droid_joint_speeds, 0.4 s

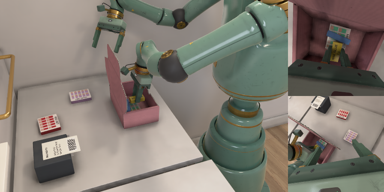R joints 45 11 -19 81 84 -106 -7, 587 -98 231, 25 57 -78, 91 -41 -1, 100. L joints 64 8 -94 80 76 -95 -49, 451 14 60, 20 9 -98, 40 -92 0, 27. Torso joints 379. Base. Camera 367 935 712, 5 -82 -57, -100 -6 0

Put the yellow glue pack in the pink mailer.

[0.00, 0.00, 0.00, 0.00, 0.00, 0.00, 0.00, 0.09, -0.09, -0.05, -0.02, -0.18, -0.12, 0.15, -0.11, 0.81, 0.000, 0.000, 0.000, 0.000]
